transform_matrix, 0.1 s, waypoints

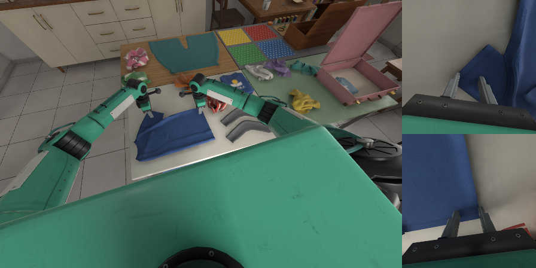R 633 -172 817, 0 0 -100, 100 0 0, 40. L 697 123 817, 0 0 -100, -100 0 0, 40. Base. Head -18 62. Camera 118 -20 1497, 44 -14 -88, -30 -95 0
right matrix: 0.004 1.000 0.004 0.633 1.000 -0.004 -0.003 -0.172 -0.003 0.004 -1.000 0.817; gripper: 0.040
left matrix: 0.002 -1.000 0.004 0.697 -1.000 -0.002 -0.002 0.123 0.002 -0.004 -1.000 0.817; gripper: 0.040
base: 0.000 0.000 0.000
head: -0.310 1.081

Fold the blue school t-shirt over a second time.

right matrix: 0.005 1.000 0.011 0.633 1.000 -0.005 -0.004 -0.171 -0.004 0.011 -1.000 0.812; gripper: 0.037
left matrix: 0.003 -1.000 0.006 0.697 -1.000 -0.003 -0.007 0.122 0.007 -0.006 -1.000 0.811
